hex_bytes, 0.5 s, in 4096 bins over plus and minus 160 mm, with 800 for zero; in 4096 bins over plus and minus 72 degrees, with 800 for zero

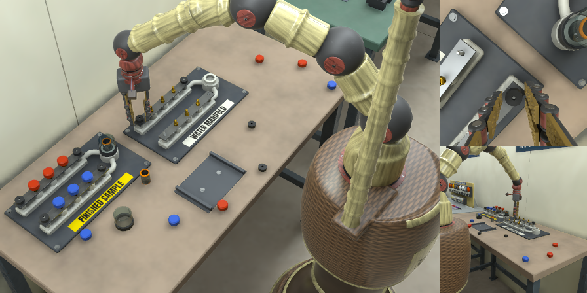R -254 1335 1286, 0 100 0, -99 0 -11, 34. Base. Camera 2297, 0 76 66, 100 0 0

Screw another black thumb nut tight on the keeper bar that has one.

8008027FD7FF80017ABE7800800800
